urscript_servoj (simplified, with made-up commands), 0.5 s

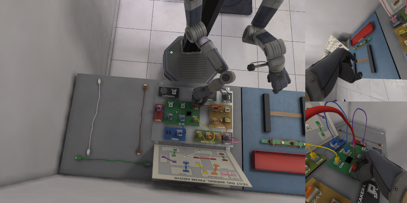R joints -34 29 8 60 -54 -89 127, 558 -133 41, 45 -10 -89, -2 -99 10, 9, tips 18 31 124, 15 64 126, 7 45 63, -10 43 56, -22 42 51. L joints -17 33 2 101 -35 -104 6, 512 202 228, -9 33 -94, -96 -27 0, 22, tips 15 -21 124, 15 -73 125, 6 -43 74, -10 -40 66, -21 -40 59. Torso joints 648. Base. Camera 812 -399 1206, -24 2 -97, 4 100 1
right: servoj([-0.5996, 0.5003, 0.1462, 1.0482, -0.9383, -1.5489, 2.2218])
right: rq_move(232)
right: set_thumb([0.018, 0.031, 0.124])
right: set_index([0.015, 0.064, 0.126])
right: set_middle([0.007, 0.045, 0.063])
right: set_ring([-0.010, 0.043, 0.056])
right: set_little([-0.022, 0.042, 0.051])
left: servoj([-0.3040, 0.5746, 0.0415, 1.7649, -0.6183, -1.8160, 0.0972])
left: rq_move(196)
left: set_thumb([0.015, -0.021, 0.124])
left: set_index([0.015, -0.073, 0.125])
left: set_middle([0.006, -0.043, 0.074])
left: set_ring([-0.010, -0.040, 0.066])
left: set_little([-0.021, -0.040, 0.059])
set_torso([0.648])
set_base([0.000, 0.000, 0.0000])

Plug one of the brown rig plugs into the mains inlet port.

right: servoj([-0.5977, 0.5139, 0.1368, 1.2025, -0.9348, -1.6435, 2.0642])
right: rq_move(195)
right: set_thumb([0.016, 0.021, 0.124])
right: set_index([0.015, 0.073, 0.125])
right: set_middle([0.006, 0.044, 0.070])
right: set_ring([-0.010, 0.041, 0.061])
right: set_little([-0.021, 0.040, 0.056])
left: servoj([-0.1916, 0.6202, 0.0490, 1.6468, -0.3993, -1.5754, -0.2004])
left: set_index([0.015, -0.074, 0.125])
left: set_ring([-0.010, -0.041, 0.066])
left: set_little([-0.021, -0.039, 0.059])
set_base([0.000, 0.000, -0.0003])
